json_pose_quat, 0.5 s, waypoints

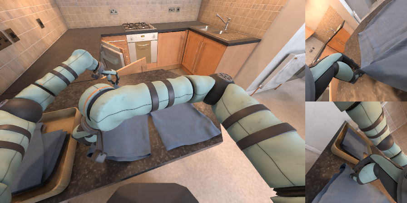R 276 189 1036, 1 0 -100, 11 99 0, 0, tips 14 35 103, 18 47 105, 4 48 105. L 658 234 984, 0 0 -100, -68 73 0, 0, tips 13 -36 103, 17 -48 105, 5 -46 104. Base. Head 0 39. Camera 148 2 1364, 69 0 -73, 0 -100 0
{"right": {"position": [0.276, 0.189, 1.036], "rotation": [0.004, 0.053, 0.999, 0.000], "gripper": 0.000, "thumb": [0.014, 0.035, 0.103], "index": [0.018, 0.047, 0.105], "middle": [0.004, 0.048, 0.105]}, "left": {"position": [0.658, 0.234, 0.984], "rotation": [0.000, -0.366, 0.931, -0.001], "gripper": 0.000, "thumb": [0.013, -0.036, 0.103], "index": [0.017, -0.048, 0.105], "middle": [0.005, -0.046, 0.104]}, "base": [0.000, 0.000, 0.000], "head": [0.002, 0.680]}

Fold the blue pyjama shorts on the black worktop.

{"right": {"position": [0.293, 0.140, 1.092], "rotation": [0.004, 0.053, 0.999, -0.002], "thumb": [0.017, 0.066, 0.084], "index": [0.016, 0.025, 0.093], "middle": [0.004, 0.035, 0.099]}, "left": {"position": [0.668, 0.206, 1.012], "rotation": [0.000, -0.365, 0.931, -0.001], "thumb": [0.018, -0.068, 0.083], "index": [0.017, -0.024, 0.092], "middle": [0.004, -0.037, 0.099]}}
